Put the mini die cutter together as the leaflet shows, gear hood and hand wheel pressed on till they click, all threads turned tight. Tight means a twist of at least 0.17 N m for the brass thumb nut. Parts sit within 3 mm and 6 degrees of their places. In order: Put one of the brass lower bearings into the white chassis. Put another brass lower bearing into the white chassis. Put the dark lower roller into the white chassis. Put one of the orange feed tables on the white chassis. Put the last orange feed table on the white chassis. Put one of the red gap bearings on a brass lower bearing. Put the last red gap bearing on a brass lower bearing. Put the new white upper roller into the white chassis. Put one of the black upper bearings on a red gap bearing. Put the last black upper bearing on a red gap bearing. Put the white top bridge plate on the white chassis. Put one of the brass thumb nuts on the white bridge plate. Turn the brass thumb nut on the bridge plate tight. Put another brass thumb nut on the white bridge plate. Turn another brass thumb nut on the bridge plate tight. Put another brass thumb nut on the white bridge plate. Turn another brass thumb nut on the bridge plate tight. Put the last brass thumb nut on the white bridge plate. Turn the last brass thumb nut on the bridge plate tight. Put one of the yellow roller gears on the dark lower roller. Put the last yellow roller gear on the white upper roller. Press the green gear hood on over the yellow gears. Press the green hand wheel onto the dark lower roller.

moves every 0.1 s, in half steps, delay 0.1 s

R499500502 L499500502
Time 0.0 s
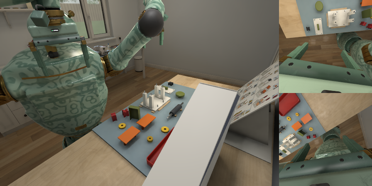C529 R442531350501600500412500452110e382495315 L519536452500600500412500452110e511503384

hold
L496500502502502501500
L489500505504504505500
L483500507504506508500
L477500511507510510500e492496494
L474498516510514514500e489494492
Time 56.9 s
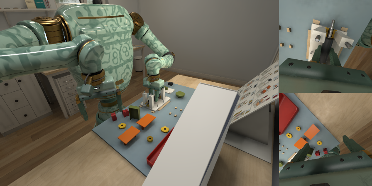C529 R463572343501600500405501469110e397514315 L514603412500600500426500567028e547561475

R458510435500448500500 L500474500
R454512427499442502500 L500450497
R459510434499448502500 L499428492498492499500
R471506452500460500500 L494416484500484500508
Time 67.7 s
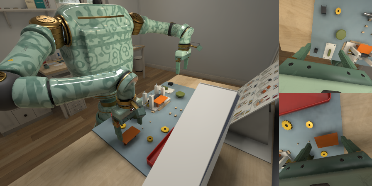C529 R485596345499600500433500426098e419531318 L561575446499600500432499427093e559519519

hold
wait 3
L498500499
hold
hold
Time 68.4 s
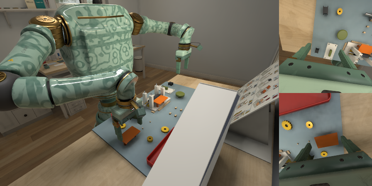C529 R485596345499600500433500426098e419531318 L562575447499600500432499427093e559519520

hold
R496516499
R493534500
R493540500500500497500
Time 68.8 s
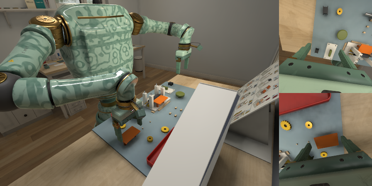C529 R484598345499600500433500426098e419531318 L562575447499600500432499427093e559519520

R497534500
R500520500
hold
hold
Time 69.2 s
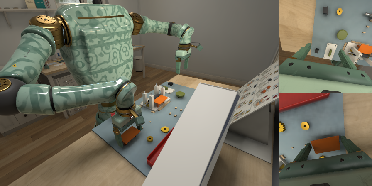C529 R484604345501600500433500426098e418535320 L562575447499600500432499427093e559519520

R497498500500500500460
R497498500500500500460
R500500500500500500460
R500500500500500500490
R500500500500500500490
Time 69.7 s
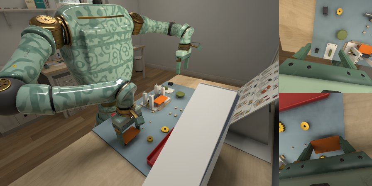C529 R484604345501600500433500426083e417535320 L562575447499600500432499427093e559519520

R500500500500500500490
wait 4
R499474502
R501448506500494500500
R505432523500472500500
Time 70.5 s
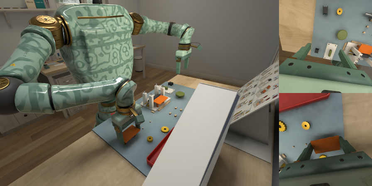C529 R484601345501600500433501426083e418534319 L562575447499600500432499427093e559519520

R510430544499448502500
R517432559499428502500
R520438568500418500500
R520448571500416500500
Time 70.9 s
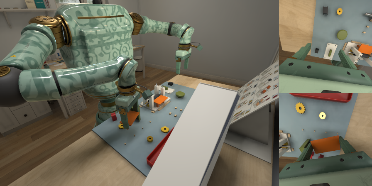C529 R487587354500600500468500405083e423528318 L562575447499600500432499427093e559519520

R520456571500416500500
R520470571500414500500e562502520
R520480571500414500500e560512526
R520486571500416500500e561512529
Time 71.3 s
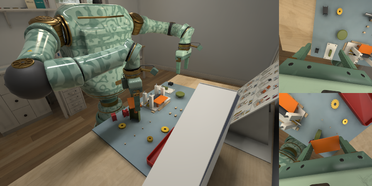C529 R491579369500600500529500404083e436526320 L562575447499600500432499427093e559519520

R520486571501416498500e560510533
R520486571501416498500e560512536
R520486571501416498500e560512540
R519486570500416500500e559514545
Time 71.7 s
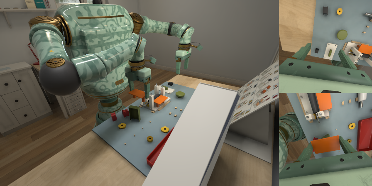C529 R496576384500600500579500439083e449528327 L562575447499600500432499427093e559519520

R519486570500416500500e555514550
R520490571501414498500e552516554
R520494571501414498500e550520558
R520498571500416497500e545524561
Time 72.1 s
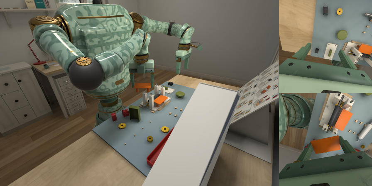C529 R501574399499600500600501496083e461531337 L562575447499600500432500427093e559519520

R520498568500418497500e541526564
R517498562501426498500e532524558
R514500552501438498500e525522550
R511504540501452498500e515518540
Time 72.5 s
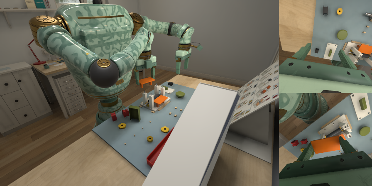C529 R505574412499600500586501550083e470536350 L562575447499600500432499427093e559519520

R507508527501466498500e508518530
R505516523501474498500e500526527
R506526519500478500500e496534526
R503538512498486499500
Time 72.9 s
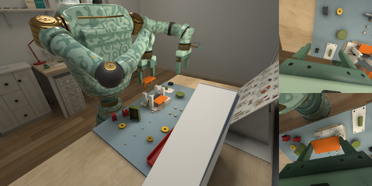C529 R506577418500600500571500570083e472540357 L562575447499600500432499427093e559519520

R501548506498494499500
R499550502501498498500
R498546499
R498528499
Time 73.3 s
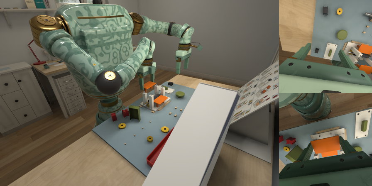C529 R507587420500600500567500574083e469549362 L562575447499600500432499427093e559519520

hold
hold
hold
hold
R499510502e494512508
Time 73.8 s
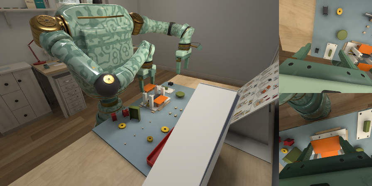C529 R507589419500600500567500574083e466552362 L562575447499600500432499427093e559519520

R499522502497500500500e488520513
R497528500
R497528500
R497526500
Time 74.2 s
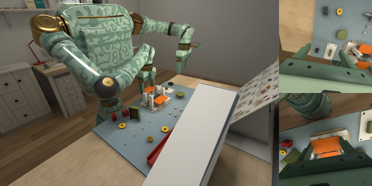C529 R506593420499600499567501574083e465555364 L562575447499600500432499427093e559519520

R497524500
R497518500
R498512499
R500506500
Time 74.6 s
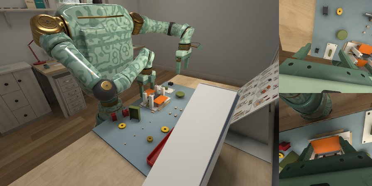C529 R506598420500600499567501574083e462558366 L562575447499600500432499427093e559519520

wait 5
R499498502
hold
hold
R499506502
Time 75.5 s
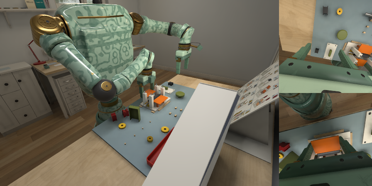C529 R506599420500600499567501574083e461559366 L562575447499600500432499427093e559519520

R499514502
R499516502
R500512500
hold
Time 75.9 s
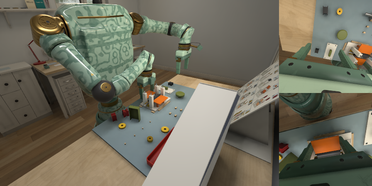C529 R506601420499600499567501574083e460560367 L562575447499600500432499427093e559519520

hold
hold
R500500500498500499510
hold
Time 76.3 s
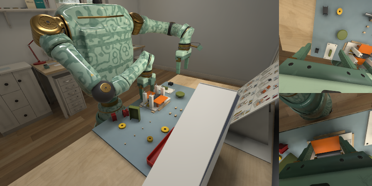C529 R506602420499600499567501574085e460561367 L562575447499600500432499427093e559519520

R499500502500500500500
hold
R500486500
R500464500e516482492
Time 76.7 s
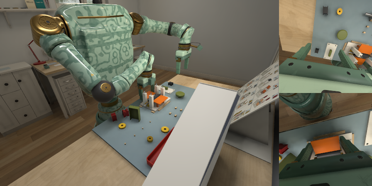C529 R506602420499600498567502574093e460561367 L562575447499600500432499427093e559519520

R500444500e528466485
R497430500e538450478
R495424497500496500497e540440472
R491426491499492502500e534438470
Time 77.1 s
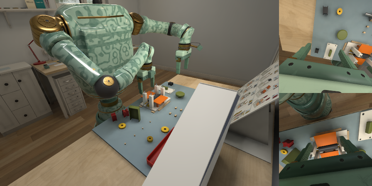C529 R506591420500600498567501574093e465554364 L562575447499600500432499427093e559519520

R476442475499476502487e515446454
R452470451500450500500e481470434
R436496432502432501487e451494421 L498500499
R429512424502426501500e432510424
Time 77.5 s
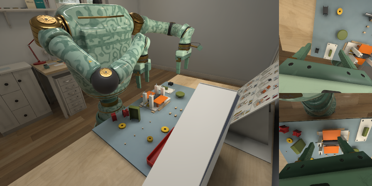C529 R499580413501600498547501588066e468544354 L562575447499600500432499427093e559519520

R428518426500426500487
R428520426500426500500e409522435
R431522428500428500488e402524444
R434524431499430502500e399520452
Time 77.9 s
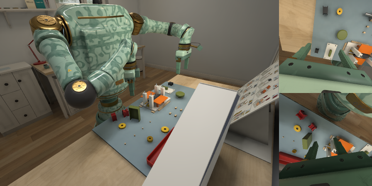C529 R485583397501600500496500600040e451547340 L562575447499600500432499427093e559519520

R448532446499444502500e408522471
R468542465500466500500e426532494
R484550484500484500500e443542514
R495550494
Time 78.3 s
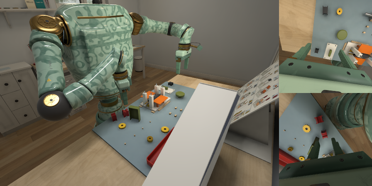C529 R475590388501600500463500593039e432553334 L562575447499600500432499427093e559519520

R498538499497498500497
hold
hold
hold
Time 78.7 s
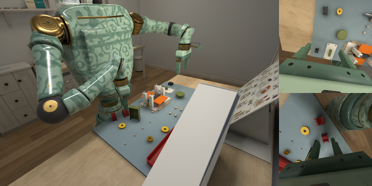C529 R475597387500600499461501592036e427559337 L562575447499600500432499427093e559519520

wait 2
R498518499503502500500
R497536498
R497544498
R499536502500502500500
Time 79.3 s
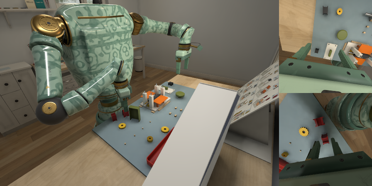C529 R475600387500600500462500592036e424561339 L562575447499600500432499427093e559519520

R500522500
hold
hold
hold
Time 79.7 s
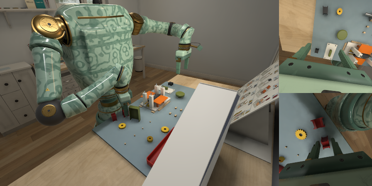C529 R475606387500600500463500593036e421564341 L562575447499600500432499427093e559519520

R499500502500500500463
hold
hold
R500500500
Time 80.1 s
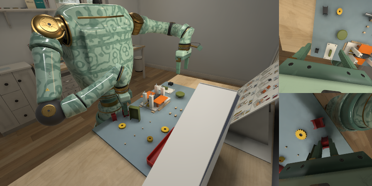C529 R475605387500600501463500593021e421564341 L562575447499600500432499427093e559519520

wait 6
R500476500e507492493
R500450500e524476480
R500430500e540458465
R502424501500502500500
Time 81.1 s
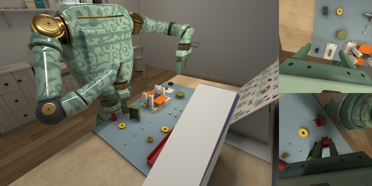C529 R475599387501600501463500593021e423562339 L562575447499600500432499427093e559519520

R517426510500520500500
R539432518500540503500
R559444528500562503500
R573456535499576502500e598442514
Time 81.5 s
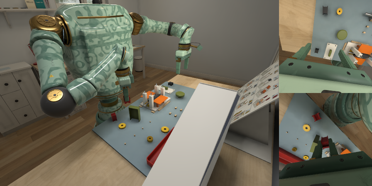C529 R480584389500600500482500598021e437549333 L562575447499600500432500427093e559519520

R578462539500582500500
R576464538500580500500
R568470532500572500500
R556480525500560500500
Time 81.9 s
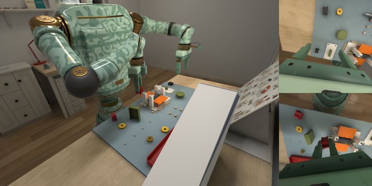C529 R497576397500600499538501592021e457536337 L562575447499600500432500427093e559519520

R540494519501544498500e531488522
R530504514501532498500e518504520
R520522510500522500500
R513532507500514500500
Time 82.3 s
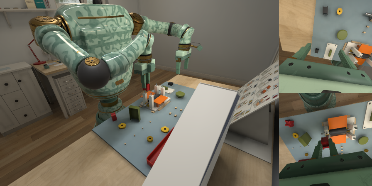C529 R505576400500600499564501577021e465532342 L562575447499600500432499427093e559519520

R505526503
hold
hold
hold
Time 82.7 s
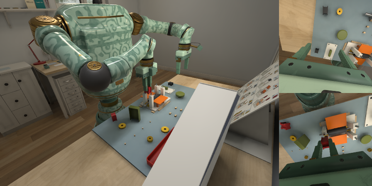C529 R506580401500600499567501574021e465535343 L562575447499600500432499427093e559519520

R499506502498500499500
R498514503
R498516503
R499512502
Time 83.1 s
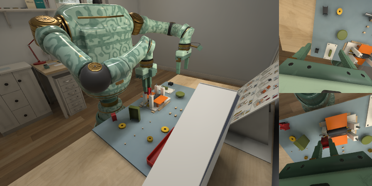C529 R506582401500600499567501574021e464536344 L562575447499600500432499427093e559519520

R500506500
hold
hold
hold
R500520500
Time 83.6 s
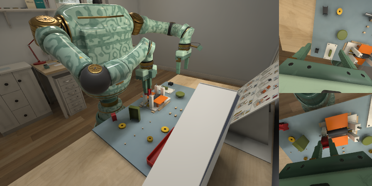C529 R506584401500600499567501574021e464538344 L562575447499600500432499427093e559519520

R500540500
R497552500e478548514
R498552499
R500542500
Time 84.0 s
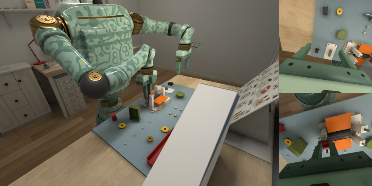C529 R506592401500600499567501574021e461543346 L562575447499600500432499427093e559519520

R500528500
R499514502
hold
hold
